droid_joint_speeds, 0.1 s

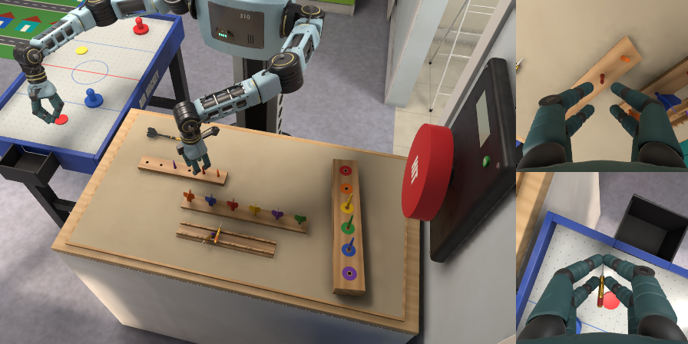R joints 61 71 -56 62 -87 75 -133, 539 -536 83, 31 18 -94, 50 -87 0, 0, tips 19 -5 131, 19 8 131, -19 10 131, -19 -11 131. L joints 97 7 -106 59 104 -81 -76, 559 29 90, -2 -1 -100, 59 81 -1, 22, tips 19 19 131, 19 -19 131, -19 -19 131, -19 20 131. Torso joints 644. Base. Camera 1232 481 1142, -55 -20 -81, -34 94 0

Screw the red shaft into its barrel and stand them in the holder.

[0.00, 0.00, 0.00, 0.00, 0.00, 0.00, 0.00, 1.00, 0.000, 0.000, 0.000, 0.000, 0.000, 0.000, 0.000, 0.000, 0.000, 0.000, 0.000, 0.000, -0.07, -0.03, -0.02, -0.04, -0.03, 0.06, 0.00, 0.80, 0.000, 0.000, 0.000, 0.000, 0.000, 0.000, 0.000, 0.000, 0.000, 0.000, 0.000, 0.000, 0.000, 0.000, 0.000, 0.00]
